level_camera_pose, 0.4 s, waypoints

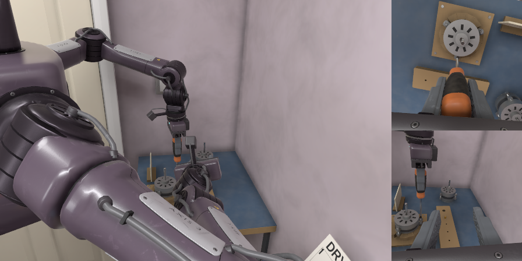R 23 412 677, 12 27 96, 97 -26 -5, 44. L -63 493 897, 1 100 -1, -26 1 97, 29. Base. Camera 707, 1 42 91, 100 -1 0
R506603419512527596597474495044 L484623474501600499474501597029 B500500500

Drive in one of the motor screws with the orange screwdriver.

L484624474501600499561501579001
